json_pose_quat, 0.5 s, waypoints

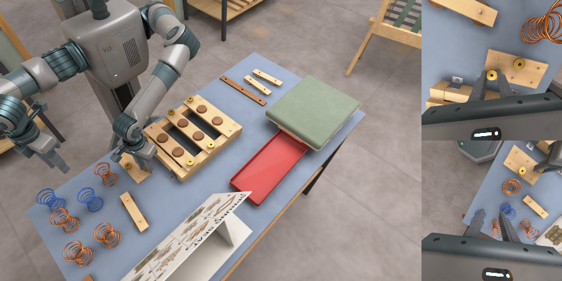R 436 -461 1051, 0 0 -100, 92 38 0, 41. L 540 -235 882, 0 0 -100, -92 -38 0, 27. Base. Camera 1087 -395 1771, -42 39 -82, 70 71 -2
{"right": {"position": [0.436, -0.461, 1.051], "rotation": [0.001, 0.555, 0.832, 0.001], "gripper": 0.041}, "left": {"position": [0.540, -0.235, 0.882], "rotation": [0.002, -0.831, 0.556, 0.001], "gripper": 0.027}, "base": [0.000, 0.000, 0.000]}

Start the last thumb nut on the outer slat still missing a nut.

{"right": {"position": [0.439, -0.452, 1.052], "rotation": [0.000, 0.538, 0.843, 0.001]}, "left": {"position": [0.541, -0.232, 0.911], "rotation": [0.002, -0.830, 0.557, -0.001], "gripper": 0.014}, "base": [0.001, 0.000, 0.000]}
